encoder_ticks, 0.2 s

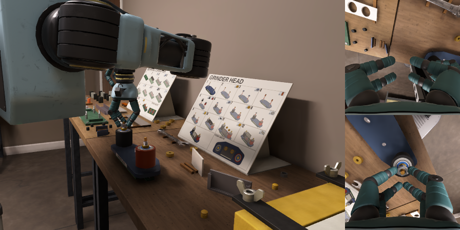R joints 84 -2 -89 92 -97 91 140, 352 109 112, 0 0 -100, -69 72 0, 18, tips 19 -17 131, 19 17 131, -19 8 128, -19 -7 129. L joints 105 66 -95 116 -81 95 -39, 423 261 205, 0 -1 -100, 2 -100 1, 24, tips 19 20 109, 19 -20 109, -19 -19 109, -19 20 109. Torso joints 733. Base. Camera -129 -654 334, 66 72 -21, 74 -67 3
2998,2024,1031,3092,950,3085,3643,18,19,-17,131,19,17,131,-19,8,128,-19,-7,129,3244,2798,968,3365,1132,3128,1603,24,19,20,109,19,-20,109,-19,-19,109,-19,20,109,733,0,0,2048

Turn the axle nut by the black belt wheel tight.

3010,2010,1021,3096,961,3076,3279,28,19,-22,131,19,22,131,-19,18,130,-19,-18,130,3244,2798,968,3365,1132,3128,1603,24,19,20,109,19,-20,109,-19,-19,109,-19,19,109,733,0,0,2048
